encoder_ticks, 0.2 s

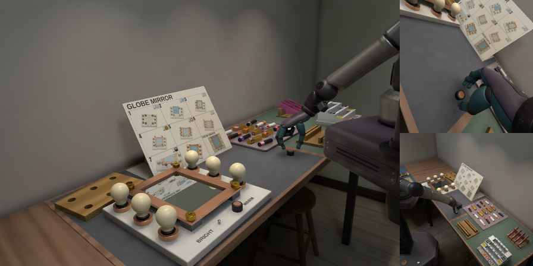R joints 51 68 51 104 -25 21 -67, 508 21 39, 0 0 -100, 43 90 0, 39, tips 15 20 125, 24 74 126, 7 74 126, -10 40 66, -22 39 60. Torso joints 732. Base. Camera -400 588 436, 93 -22 -31, -25 -97 -6
2627,2823,2626,3229,1760,2287,1287,39,15,20,125,24,74,126,7,74,126,-10,40,66,-22,39,60,732,0,0,2048

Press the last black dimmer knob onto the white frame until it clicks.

2621,2837,2616,3224,1755,2277,1284,39,15,20,125,24,74,126,7,74,126,-10,40,65,-21,39,59,731,0,0,2048
